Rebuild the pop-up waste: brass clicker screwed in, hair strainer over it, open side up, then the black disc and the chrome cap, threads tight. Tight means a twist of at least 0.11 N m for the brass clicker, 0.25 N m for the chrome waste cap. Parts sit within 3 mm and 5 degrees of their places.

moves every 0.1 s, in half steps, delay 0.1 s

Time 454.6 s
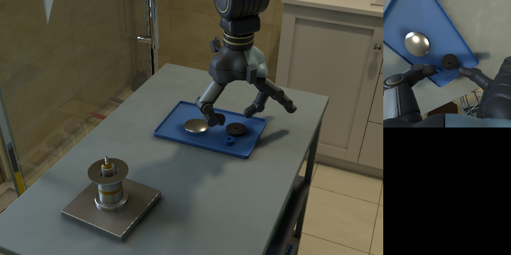C534 R524642468500600500591500542047t500464658i530625657m500534660r470625657e558479408

R510514507500496500500
R510522507500496500500
R506530504500496500500
R503528501500496500500
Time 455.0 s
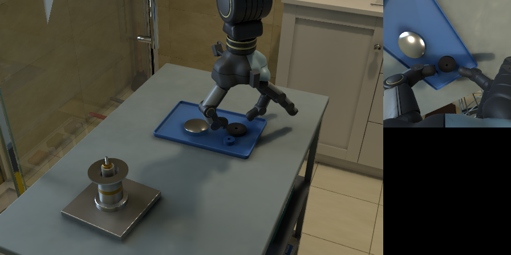C534 R526646469500600500590500544047t500464658i530625657m500534660r470625657e557482412

R500522500
R500514500
R500510500
R500506500
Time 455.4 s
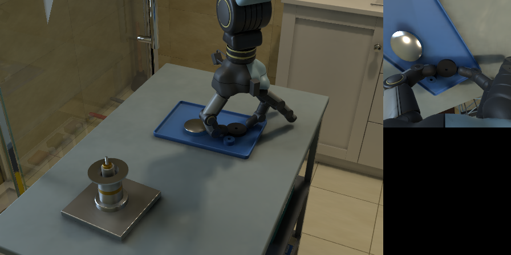C534 R525650469500600500589500545047t500464658i530625657m500534660r470625657e556484413

hold
Rt500502500m500497500
Rt500504500m500495500
hold
Rt500504500m500495500
R502502499t500505500m500496500
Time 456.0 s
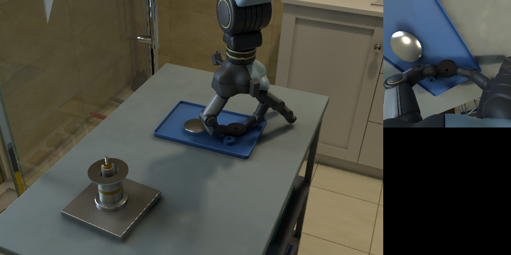C534 R525650469500600500589500545038t500468658i530625657m500529660r470625657e556484414

Rt500501500m500499500
Rt500502499i500498502m500497499r500497503
Rt500502499i500493506m500496498r500494505
Rt500503499i500491508m500495498r500493506
Ri500491507m500495499r500492506
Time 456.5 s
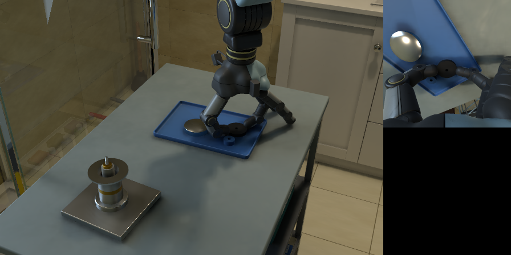C534 R525650469500600500589500545037t500468657i530618663m500529659r470619662e556484413

Ri500493505r500492506
Ri500496503r500492506
Rr500492505
R499500498t500504499i500498501r500492505
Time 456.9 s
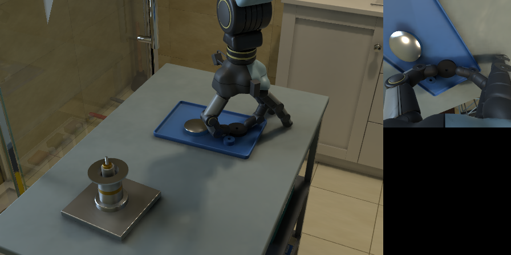C534 R526650469501600501589499545037t500468657i530612667m500529660r470611667e555484413

R499498498r500492505
R498492501r500492505
R498486501m500495498r500492505
R500480500
